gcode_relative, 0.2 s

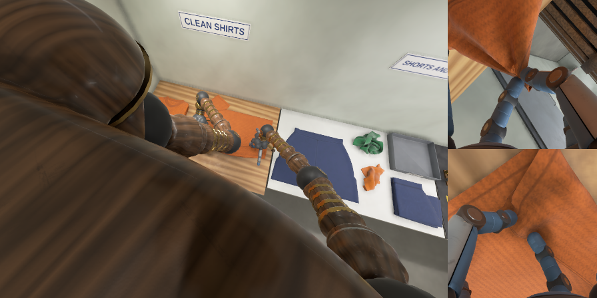R 569 77 822, 0 0 -100, -58 82 0, 28, tips 0 -23 179, 146 0 158, 0 24 179, -146 0 157. L 282 436 982, -72 -28 -64, 37 -93 0, 0, tips 0 10 179, 129 0 171, 0 -10 181, -116 0 177. Base. Head 38 70. Camera 80 35 1937, 26 20 -94, 61 -79 0

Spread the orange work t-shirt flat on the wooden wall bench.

T1 G91 G1 X-1.2 Y1.8 Z0.4 A0.0 B0.0 C0.0 S17.4
T1 M100 (thumb) 0.0 4.4 0.1
T1 M100 (middle) -0.1 -3.2 0.2
T2 G91 G1 X0.0 Y0.0 Z0.0 A0.0 B0.0 C0.0 S0.2
